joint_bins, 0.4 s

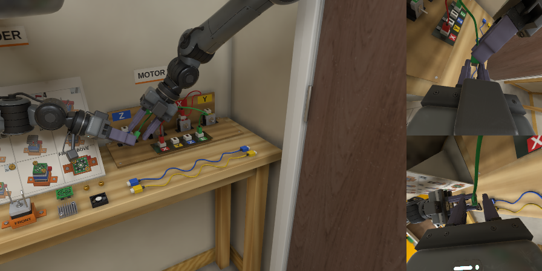R joints 66 56 -111 111 -37 11 -64, 289 -142 128, -25 61 -75, 26 -71 -66, 38. L joints -19 14 -45 107 -13 -26 24, 266 -121 109, 40 -76 -51, -66 -63 42, 19. Torso joints 747. Base. Camera -428 -457 479, 88 16 -44, 16 -99 -2

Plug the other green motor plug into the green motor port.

128 128 128 128 128 128 128 0 128 128 128 128 128 128 128 0 128 128 128 128
